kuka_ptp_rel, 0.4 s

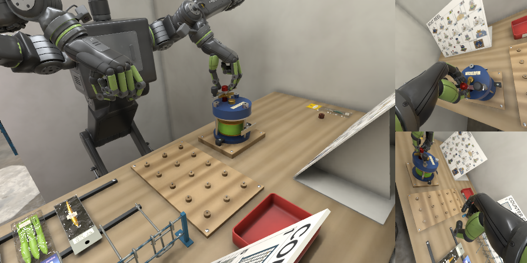R joints 123 56 -106 111 -78 59 -164, 465 -172 233, -1 0 -100, 77 64 0, 13, tips 18 27 106, 18 67 108, 6 43 74, -10 40 66, -22 39 60. L joints 120 36 -109 120 76 -93 113, 457 157 181, 1 0 -100, -84 -54 -1, 20, tips 15 -30 125, 24 -65 125, 7 -64 125, -10 -41 66, -22 -39 60. Torso joints 359. Base. Camera 919 -343 408, -67 55 -49, 66 75 -7

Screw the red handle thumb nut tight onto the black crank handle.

R: PTP_REL {A1 -0.05, A2 -0.02, A3 -0.01, A4 -0.08, A5 0.02, A6 -0.02, A7 -0.07}
R: GRIP(13.6)
L: PTP_REL {A1 -0.12, A2 -0.15, A3 -0.01, A4 -0.21, A5 -0.06, A6 0.05, A7 -0.04}
L: GRIP(11.3)
L: SET_thumb({thumb_x -0.2, thumb_y -4.9, thumb_z 0.5})
L: SET_index({index_x 0.0, index_y 3.9, index_z 0.1})
L: SET_middle({middle_x 0.0, middle_y 4.5, middle_z 0.0})
